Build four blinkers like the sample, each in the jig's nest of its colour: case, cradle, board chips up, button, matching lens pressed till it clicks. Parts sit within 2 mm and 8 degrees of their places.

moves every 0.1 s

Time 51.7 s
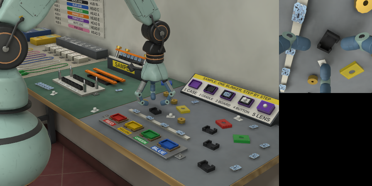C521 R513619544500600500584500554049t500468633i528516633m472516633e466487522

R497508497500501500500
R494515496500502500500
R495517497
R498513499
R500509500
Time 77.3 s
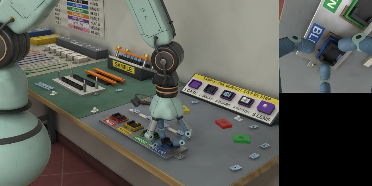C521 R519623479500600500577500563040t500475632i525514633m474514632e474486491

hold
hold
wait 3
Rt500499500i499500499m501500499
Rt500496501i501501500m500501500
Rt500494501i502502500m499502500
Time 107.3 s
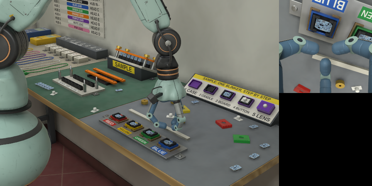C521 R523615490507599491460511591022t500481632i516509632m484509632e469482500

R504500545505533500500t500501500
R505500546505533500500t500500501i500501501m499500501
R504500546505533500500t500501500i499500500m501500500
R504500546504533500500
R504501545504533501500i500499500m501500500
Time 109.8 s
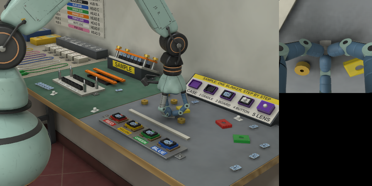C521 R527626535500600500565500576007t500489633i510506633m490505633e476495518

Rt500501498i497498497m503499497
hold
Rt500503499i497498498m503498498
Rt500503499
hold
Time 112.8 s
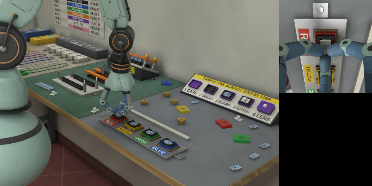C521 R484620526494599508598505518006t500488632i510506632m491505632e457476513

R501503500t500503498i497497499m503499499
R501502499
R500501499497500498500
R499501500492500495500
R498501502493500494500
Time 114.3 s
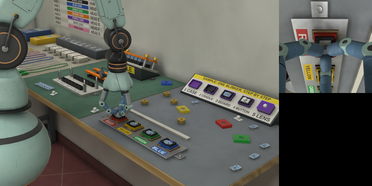C521 R484621526500600500598500517009t500487632i511505633m490506633e455477515

Rt500496500i505503500m495503500
Ri503503500
Rm498501500
hold
hold
R500493500
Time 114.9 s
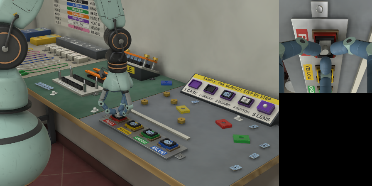C521 R484621526500600500598500517017t500484632i515508633m486509633e455477516

R499486500500501500500t500498501i501501500m499500500
R497485503500506500500
R493490507500512501500
R489495511499519502500t500499500
R486498514499524502500
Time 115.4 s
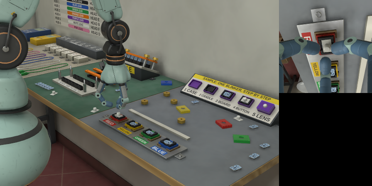C521 R481615529499600500600501500020t500482633i515509633m485509633e450473514

R484500516500529502500
R483500517500532503500
R483500517499532503500
R482500517499532503500
R482500517498532503500
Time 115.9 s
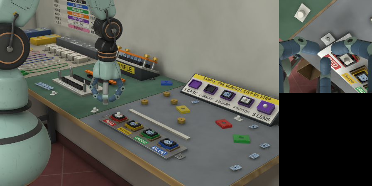C521 R471615538494600500584505446020t500482633i516509633m485509633e447473518

R482501518498532503500
R484502517498530502500
R485504515498528502500
R488507512499522502500
R492509508499516502500
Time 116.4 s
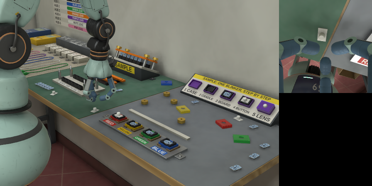C521 R463617546490600501545505411020t500482633i516509633m485509633e446474523

R496506504499508501500
hold
hold
hold
R500508500500501500500
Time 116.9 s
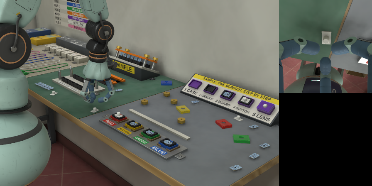C521 R462619547489599500539505408020t500482633i516509633m485509633e446475524

R499516501500502500500
R499517501500502500500
R500514500
R500509499
R500505499t500505500i495497500m505497500
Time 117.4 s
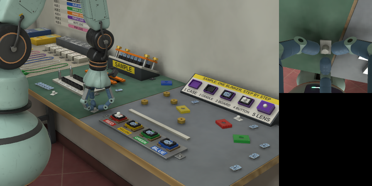C521 R461626548489599501537504407020t500482633i516509633m485509633e451480529

R500502500
Rt500505500
Rt500505499i495497499m505497499
Rt500505500i495497500m505497500
Rt500499500m501500500
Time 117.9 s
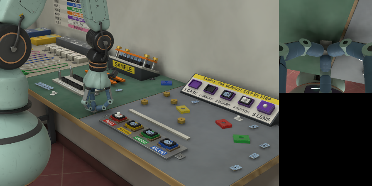C521 R462626548489599501537505407007t500488633i510506634m491506633e452480530

Rt500501498i497498497m503498497
R500500500t500502498i496498496m504498496
R500493501i498499497m503498497
R501485500500499500500
R505477495501494500500
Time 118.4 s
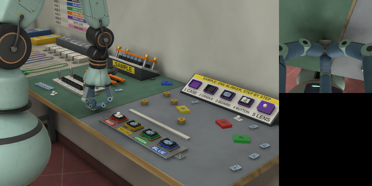C521 R462623548490599501537505407006t500488633i509505633m491506633e449478527

R510474488502488500500
R517481482503480499500
R522491477504474499500t500503498i498498498
R526497473504470499500m503497498
R528499470504468498500
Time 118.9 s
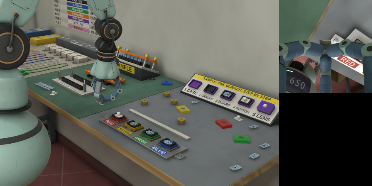C521 R471615537490599503570509429006t500488633i509505632m491506633e448473517

R529500470504467498500
R529500470505466497500
R529500470504466497500
R528500470504467497500
R527501472504468497500
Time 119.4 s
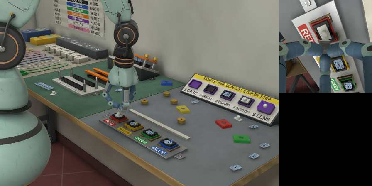C521 R487615521492599507598509483006t500488633i509505632m491505633e455474509

R525502474503471497500
R519503480502477498500
R514504486501484498500
R507503493500492498500
R502501498500497499500
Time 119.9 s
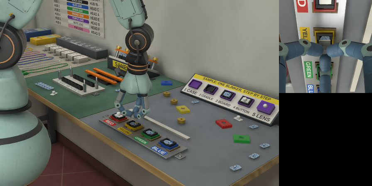C521 R496616511493599508598505520006t500488633i509505632m491505633e460477505

hold
hold
hold
R500503500499501499500
R500505499
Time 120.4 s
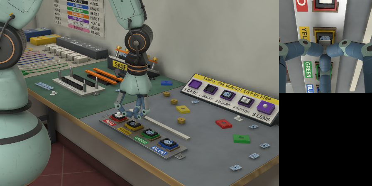C521 R496617511494600507598504520006t500488633i509505632m491505633e460477505

R500505499498502499500
R500505500
R500505500499501499500
R500505500
R500505500i499498499
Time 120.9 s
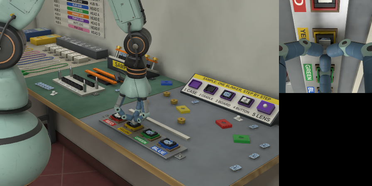C521 R496620511495600505598504518006t500488633i509505632m491505633e462478506

R500504500
hold
R500501500499500499500
R499501500496500497500
R499501501495500496500
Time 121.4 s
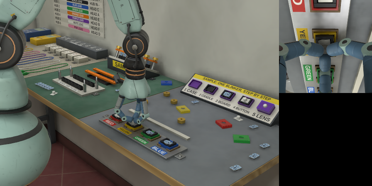C521 R496621511498600502598502518006t500488633i510505633m491505633e462479507

R500501501497500497500
hold
hold
hold
hold
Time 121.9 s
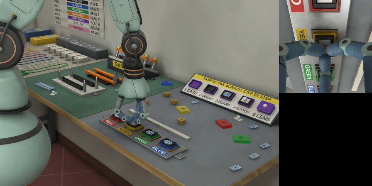C521 R496621511500600500598500518006t500488633i510505633m491504633e462478508

Rm502499498
Rt500501499i499500499m501499499
Rt500499500i501500500m499500500
Rt500497500i503502500m497502500
Rt500495500i505502500m496503500
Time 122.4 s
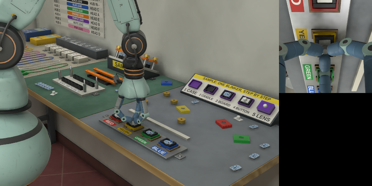C521 R496621511500600500598500518010t500486632i512506633m489505632e462479508

Ri504503500m495503500
Rt500498500i502502500m497502500
hold
Rm500501500
Rm500501500
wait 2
R500492500
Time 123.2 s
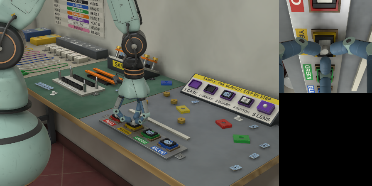C521 R496621511500600500598500518017t500483632i514508633m486508632e462479508

R501486500500499500500t500499500i501501500m499501500
R506486501500494500500
R514490503500488499500
R523495505500480499500t500499500m499500500
R529498507500473499500
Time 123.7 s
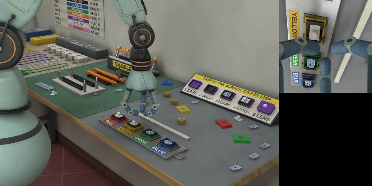C521 R504615513501600500592499540020t500482633i515509633m485509633e459477507

R534500508500469499500
R538500508500467499500
R538501508500466498500
R538500509500465498500
R538500509499465498500
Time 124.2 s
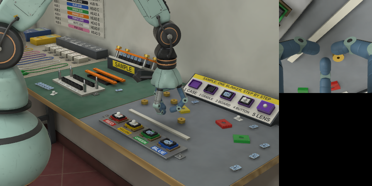C521 R524615517503600501551498586020t500482633i515509633m484509633e468483508

R539500509499465498500
R538500509499466498500
R538500508499466498500
R538501508499466498500
R538501508499465498500
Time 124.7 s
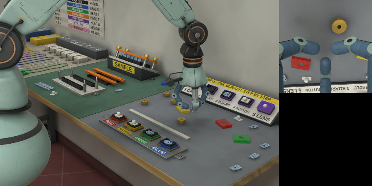C521 R545615522505600501488499599020t500482633i515509633m484509633e477493510

R537500509499465497500
R537500509498466497500
R538500508498466498500
R538500508498466498500
R538501508498466497500
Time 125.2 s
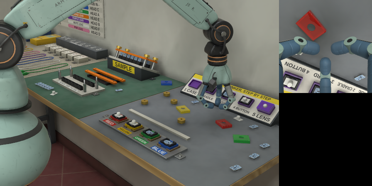C521 R565615526507600501431504572020t500482633i515509633m484509633e487506511

R537501509498466497500
R536502509498468498500
R533504507498471498500
R526507505498477498500
R518509504499484498500
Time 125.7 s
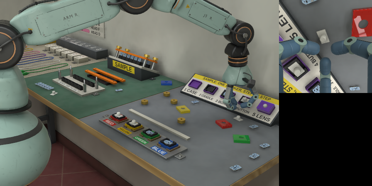C521 R582618530509600502404508528020t500482633i515509633m484509633e495525512

R510507503500491498500
hold
hold
hold
R499508499
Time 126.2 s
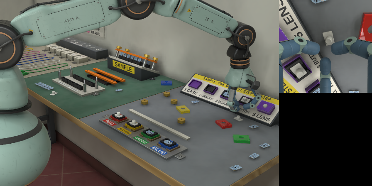C521 R584619530510599502403510523020t500482633i515509633m484509633e497528512

R499515498
R499517498
R500514499
R499509500
R499505501t500505500i495497500m504498500
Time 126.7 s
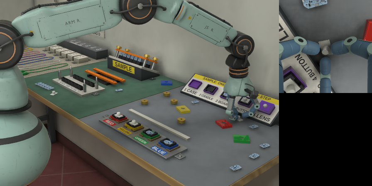C521 R583626530510599502403509523020t500482633i515509633m484509633e497532512

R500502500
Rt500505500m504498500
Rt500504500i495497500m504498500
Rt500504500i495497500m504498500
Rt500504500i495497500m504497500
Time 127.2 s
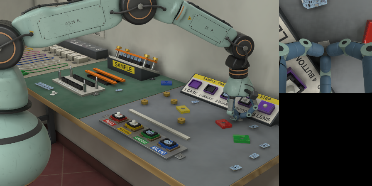C521 R583626530510599502403510523007t500489633i509505634m489506633e498532512

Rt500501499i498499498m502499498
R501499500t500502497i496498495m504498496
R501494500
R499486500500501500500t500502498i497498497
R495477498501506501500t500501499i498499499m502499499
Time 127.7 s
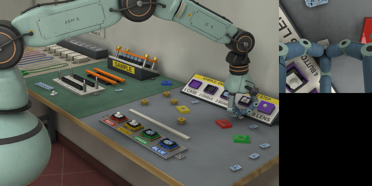C521 R583622530510599502404509525004t500489632i507504631m491505631e497530512

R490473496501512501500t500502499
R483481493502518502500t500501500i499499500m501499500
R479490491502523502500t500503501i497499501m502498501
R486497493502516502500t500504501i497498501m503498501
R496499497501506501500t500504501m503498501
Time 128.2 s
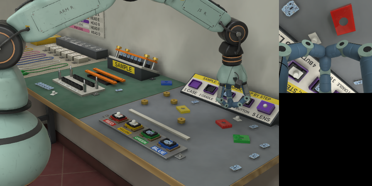C521 R575615526509600503415506552000t500492633i506504633m492504633e492516510

Rt500501500i499499500m501500500
R500500500t500503498i496497497m504498497
Ri495497497
R500500500
R506501502499497502500t500501498i498498497m502499498
R513502505498492504500t500496499i504502499m497502499
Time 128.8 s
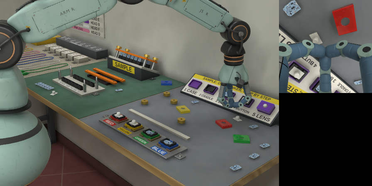C521 R577615527506600502413504549000t500492633i506503633m493504633e493518510

R516508507498489505500t500491499i509505499m493505499
R517512508498489505500t500491500i509505500m492505500
R512510505498492504500
R504505502
R500501501
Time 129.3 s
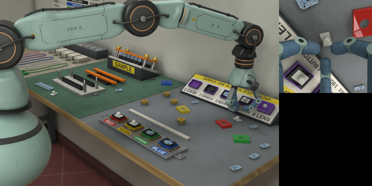C521 R582619529500600500407500537019t500482633i515508633m485509632e499540511

hold
hold
hold
R500507499
R500514499
R500516500
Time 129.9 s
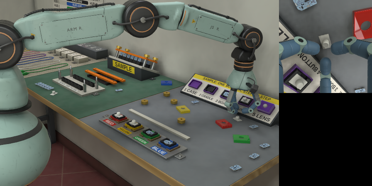C521 R582622529500600500407500537020t500482633i515509633m485509632e499541511

R501513500
R500509500
R499506500t500505500i495498500m504498500
hold
R501500500t500505500i495497500m504498500
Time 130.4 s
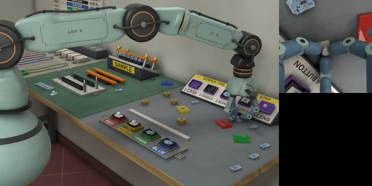C521 R582626529500600500407500537014t500485633i512507633m487508633e500544511

Rt500505500i495497500m504497500
Rt500504500i495497500m504497500
Rt500504500i495497500m504497500
Rt500501498i497498497m502499498
R500500500t500502497i497498496m504498496
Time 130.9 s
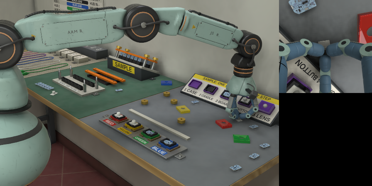C521 R583626529500600500407500537006t500489634i508505634m489506634e500544511

R500494500
R499485500t500502498
R494477498500505500500
R489474495501512500500
R483480492501519500500
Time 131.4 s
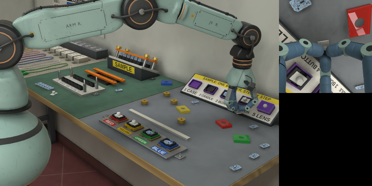C521 R580618528500600500411500545006t500488632i509505632m490506632e498533511

R477490489500525501500
R473497488500529502500
R471499487501531502500
R470499486501532501500
R470499486500532502500
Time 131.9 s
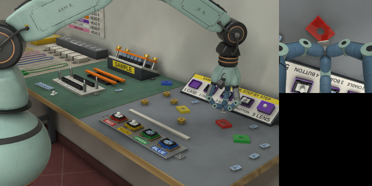C521 R566615522499600502446498584006t500488632i509505632m490506632e491512508

R470500487500532502500
R471500487500532502500
R471500487500532503500
R471500487500532503500
R471500487499532503500
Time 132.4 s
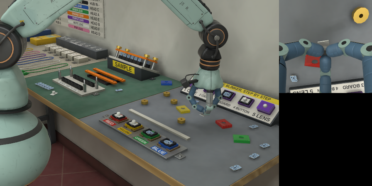C521 R550615515497600504503496600006t500488632i509505632m490506632e483499506

R471500487499531503500
R470500487499532502500
R471500487499531502500
R470500487500532503500
R471500487500532503500
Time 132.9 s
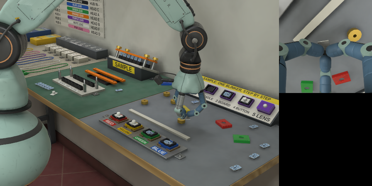C521 R534615508496600505559498581006t500488632i509505632m490506632e476490503

R471499487499531503500i497499498
R470500487499532504500
R470500487499532504500
R472500487499531503500
R473501488499529503500
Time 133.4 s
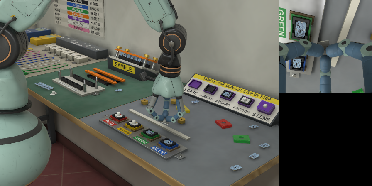C521 R518615501494600507594503534006t500488632i509505632m490506632e470483500

R475502489498527503500
R481502492499521503500
R487503494499515502500
R493503496499508501500
hold
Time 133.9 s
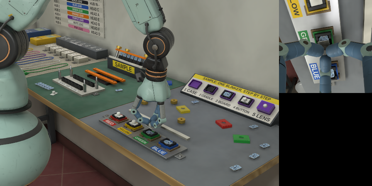C521 R509616497493599507600507499006t500488632i509505632m490506632e467480498

hold
hold
R500501500
R500504501
R500505501
R500506500
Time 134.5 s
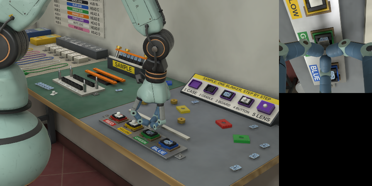C521 R509618497493599507600507499006t500488632i509505632m490506632e468481498

R500506500500501500500i498499499m503497497
R500505500
R500504500
R500504500t500502499i499500499
Ri499500500
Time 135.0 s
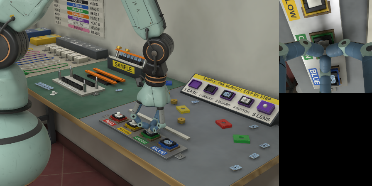C521 R509620497493599507600507498007t500488632i509505633m490506632e470483498

R501501499
R500501500497500497500i498499499m502499498
R499502501493500493500m502499499
R498501501494500494500
R499500499
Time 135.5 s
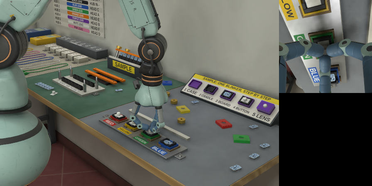C521 R509621497500600501600500498007t500489632i509505633m490505632e468482500

hold
hold
hold
hold
Ri498498498
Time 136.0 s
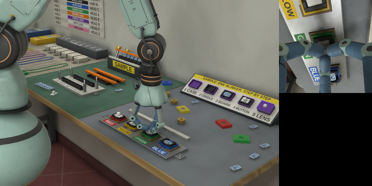C521 R509621496500600500600500498007t500489632i509505633m490505632e468482500

Rt500501499i499499499m501500499
Rt500499500i501500500m499500500
Rt500497500i502501500m498501500
Rt500495500i504503500m496502500
Rt500496500i505503500
